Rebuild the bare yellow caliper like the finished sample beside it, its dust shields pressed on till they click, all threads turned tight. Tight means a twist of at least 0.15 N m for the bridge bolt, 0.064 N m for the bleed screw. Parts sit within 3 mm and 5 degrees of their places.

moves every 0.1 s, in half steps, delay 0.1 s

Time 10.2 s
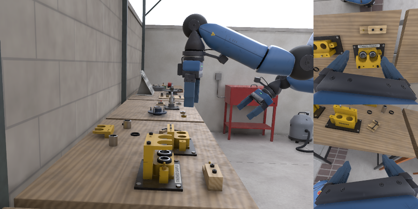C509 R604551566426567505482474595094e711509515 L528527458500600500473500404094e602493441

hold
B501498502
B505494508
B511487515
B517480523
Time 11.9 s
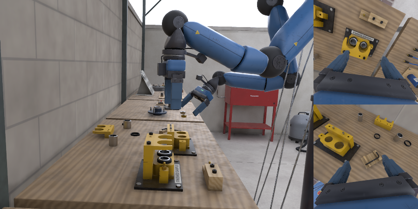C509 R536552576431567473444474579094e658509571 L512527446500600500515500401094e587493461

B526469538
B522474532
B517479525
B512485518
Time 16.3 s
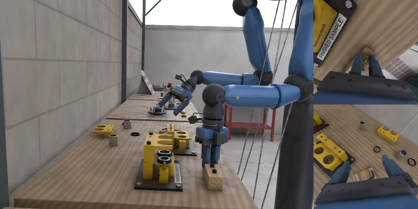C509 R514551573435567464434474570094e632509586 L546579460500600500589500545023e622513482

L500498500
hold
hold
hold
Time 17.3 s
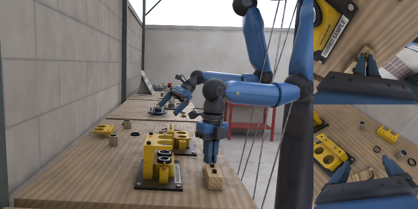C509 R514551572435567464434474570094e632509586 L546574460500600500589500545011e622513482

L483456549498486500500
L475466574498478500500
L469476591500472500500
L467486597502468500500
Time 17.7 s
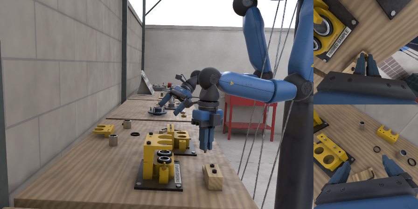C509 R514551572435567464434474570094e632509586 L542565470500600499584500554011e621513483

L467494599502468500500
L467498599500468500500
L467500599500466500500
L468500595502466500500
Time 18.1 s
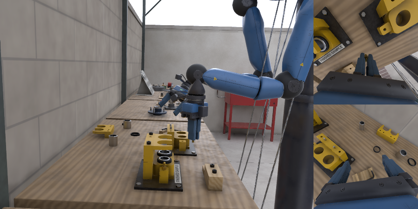C509 R514551573435567464434474570094e632509586 L535564492500600499569501573011e614511487

L471502588502468500500
L480514561500478500500
L490526531500490500500
L496520509502496500500
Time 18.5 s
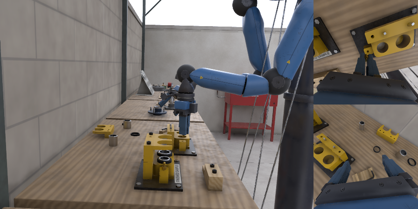C509 R514551573435567464434474570094e632509586 L529565510500600499551501586011e606509492

hold
L500500498
hold
hold
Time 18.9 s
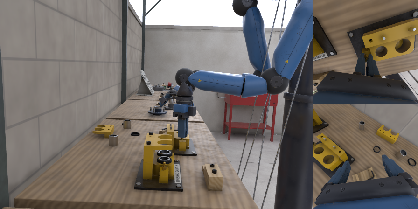C509 R514551572435567464434474570094e632509586 L528568511500600500549500587011e605509492

hold
L502504499
L504510499
L504512499
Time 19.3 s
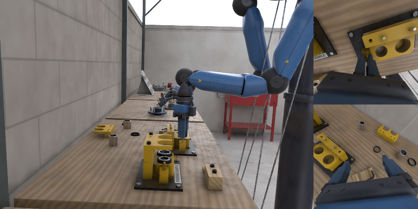C509 R514551573435567464434474570094e632509586 L528568511500600500550500587011e606509492

L502510499
L500506500
hold
L500500500
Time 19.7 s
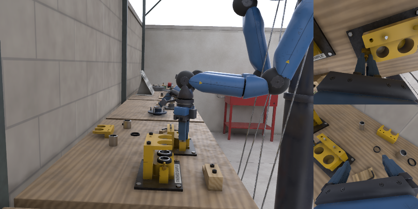C509 R514551572435567464434474570094e632509586 L529570511500600500550500587011e606509492

hold
L500500500500508500500
L500500500500546500500
L500500500500586500500
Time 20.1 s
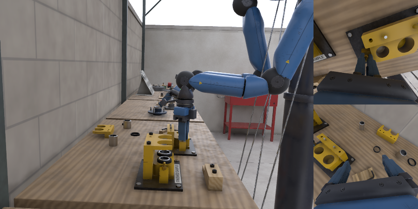C509 R514551573435567464434474570094e632509586 L529571511500600500556500583011e606509492

L500500500500604500500
L500500502500608500500
L501500502500608500500
L501500502500608500500
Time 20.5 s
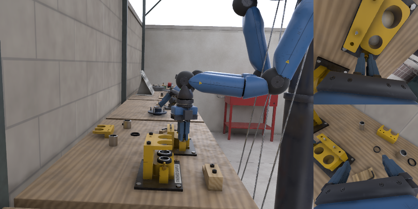C509 R514551572435567464434474570094e632509586 L528571510500600500598500520011e606509492

L503500503500608498500
L503500503500608498500
L504500501500608498500
L504500501500608498500
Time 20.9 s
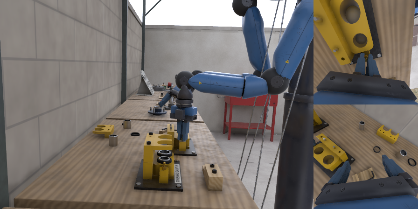C509 R514552572435567464434474570094e632509586 L528571510500600500581500441011e606509492

L506500501500606498500
L506500501500608500500
L506500500500608498500
L506500500499608498500
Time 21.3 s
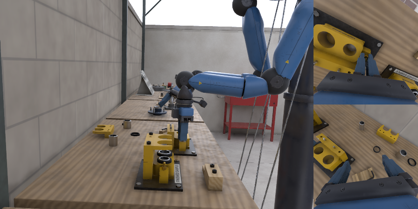C509 R514552573435567464434474570094e632509586 L528571511499600500512500401011e606509492

L506500500498608500500
L507500498499608498500
L507500498499608498500
L507500498499608498500
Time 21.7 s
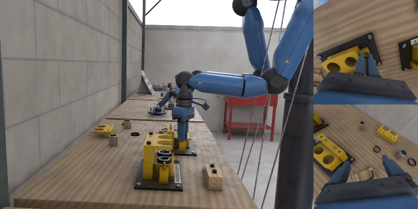C509 R514552573435567464434474571094e632509586 L528571511500600500435500424011e606509492

L505500497499608498500
L505500495498606500500
L505500495498608500500
L503500495498608500500
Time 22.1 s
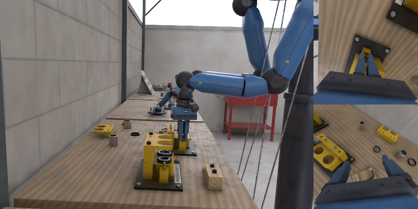C509 R514552573435567464434474571094e632509586 L528571511500600500400500495011e606509492

L503500495498608500500
L503500497498608500500
L501500496498608500500
L501500496499608498500
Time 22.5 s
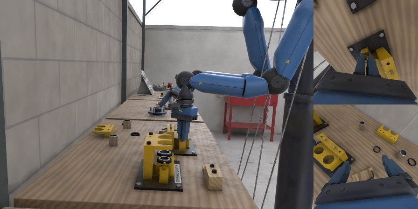C509 R514551573435567464434474570094e632509586 L528571511500600500429500570011e606509492

L501500496498608500500
L501500496498600500509
L500500498498556500500
L500500498500506500500
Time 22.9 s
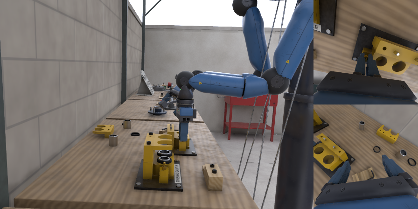C509 R514551573435567464434474570094e632509586 L528571511500600500495500600011e606509492

L500500498500454500500
L500500500500414500500
L500500500498398500500
L500500502498396500500
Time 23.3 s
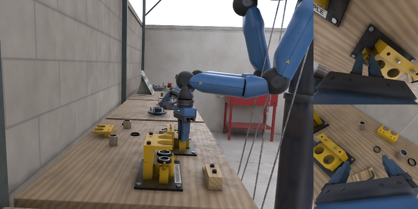C509 R514551572435567464434474570094e632509586 L529571510500600500454500589020e606509492

L500500502500398502500
L498500500500396502500
L500500498500396500500
L500500498500396500500
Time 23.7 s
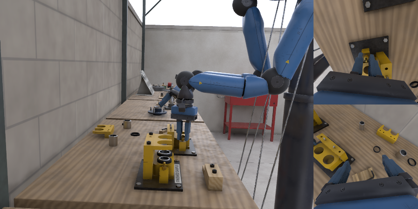C509 R514551573435567464434474570094e632509586 L528571511500600500405500530020e606509492

L500498500500396500500
L500498500500396500500
L500498500500396500500
L500500500500396500500
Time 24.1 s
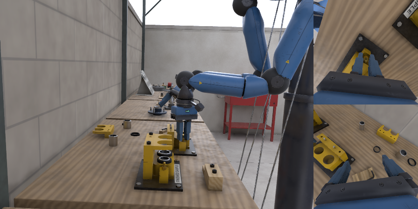C509 R514551573435567464434474570094e632509586 L528570511500600500412500453020e606509492

L500500500500396500500
L502498500500396500500
L502498500500396500500
L500500500500396500500
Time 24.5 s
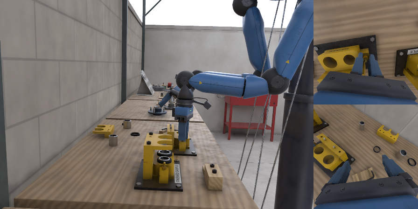C509 R514551572435567464434474570094e632509586 L529570511500600500472500404020e606509492

L500500500500398500500
L500498500500398500500
L500498500500396500500
L500500500500396500500
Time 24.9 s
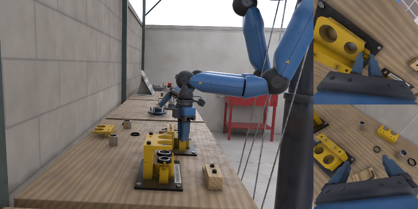C509 R514551573435567464434474570094e632509586 L529570511500600500548500412020e606509492

L500500500500396500500
L500498500500396500500
L500498500500396500500
L500500500500398500500
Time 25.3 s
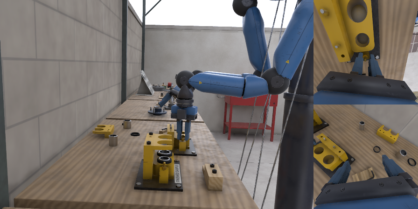C509 R514551572435567464434474570094e632509586 L528570511500600500596500473020e606509492

L500500500498396500500
L500498500498402501488
L500498500500436502500
L502500500500472500500
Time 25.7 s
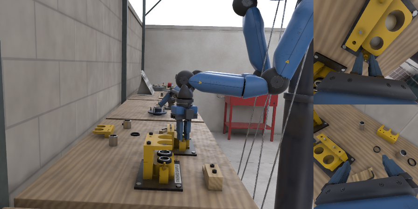C509 R514551573435567464434474570094e632509586 L528570511500600499590500544020e606509492

L502500500500492500500
L502500500
hold
hold
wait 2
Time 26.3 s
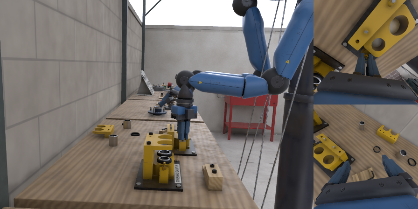C509 R514551572435567464434474570094e632509586 L528570511500600499586500550011e606509492

L502500500500544500500
L502500500500590498500
L502500500500606498500
L502500500500608500500
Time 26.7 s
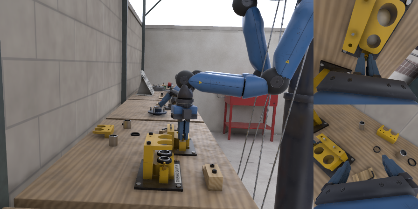C509 R514551572435567464434474570094e632509586 L528570511500600499600500510011e606509492

L504500501500608500500
L504500501500608498500
L504500501500608498500
R502498500 L504500501500608498500
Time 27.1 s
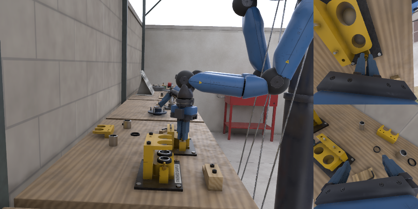C509 R514552572435567464434474570094e632509586 L528570511500600500576500435011e606509492

L504500501500608498500
L504500499499608498500
L506500500499606498500
L506500500500608498500
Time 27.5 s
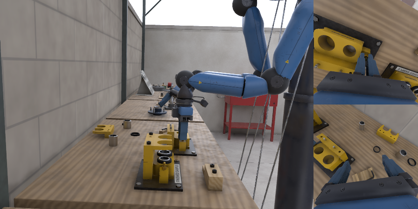C509 R514551573435567464434474570094e632509586 L528570511500600499505499400011e606509492

L506500500500608498500
L505500497499608498500
L505500497499608498500
L505500497500608498500
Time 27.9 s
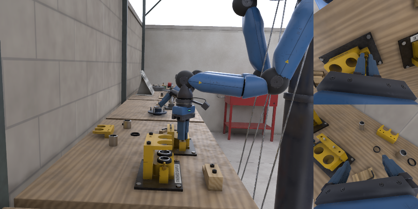C509 R514551573435567464434474571094e632509586 L528570511500600500431500428011e606509492

L505500497500608498500
L505500497498608500500
L503500497498606500500
L503500497499606498500
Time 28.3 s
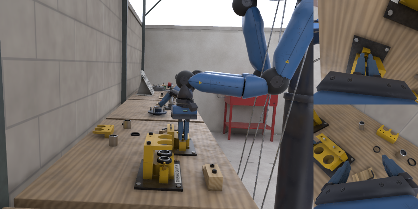C509 R514551573435567464434474570094e632509586 L528570511500600500400500501011e606509492

L503500497500608498500
L503500497500608500500
L501500496500606500500
L501500496498608500500
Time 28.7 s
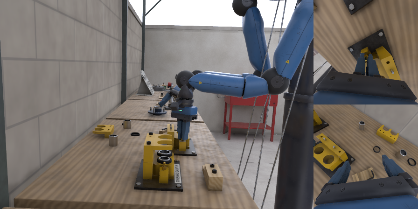C509 R514551573435567464434474570094e632509586 L528570511500600500432500573011e606509492

L501500496498608500500
L500500498500598500509
L500500498500558500500
L500500498500508500500
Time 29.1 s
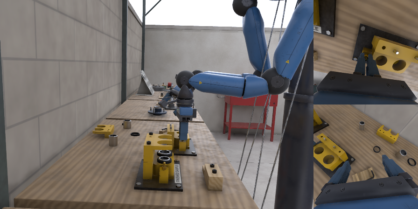C509 R514551573435567464434474570094e632509586 L528570511500600500498500600011e606509492

L500500498500454500500
L500500498500414500500
L500500500500398500500
L500500500500396500500
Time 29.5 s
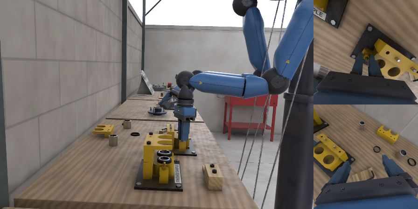C509 R514551572435567464434474570094e632509586 L529570511500600500458500591020e606509492

L500500500500396500500
L500498500500396500500
L500498500498396500500
L500500500498396500500
